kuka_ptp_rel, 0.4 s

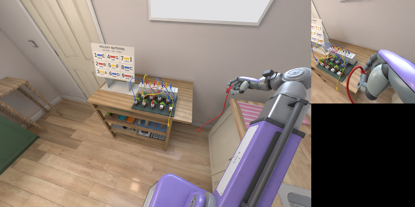R joints 14 116 82 47 -98 -5, 587 41 1295, -26 57 -78, 94 35 -6, 0, tips 17 37 103, 19 59 104, 7 32 70, -8 29 63, -17 31 56. Torso joints 700. Base. Head 25 48. Camera 27 204 1679, 60 29 -74, 43 -90 0

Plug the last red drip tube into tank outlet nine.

PTP_REL {A1 -6.70, A2 -6.87, A3 -12.8, A4 -0.32, A5 2.58, A6 -2.42}
GRIP(0.4)
SET_thumb({thumb_x 0.6, thumb_y 8.3, thumb_z -6.1})
SET_index({index_x 1.3, index_y -7.1, index_z -7.1})
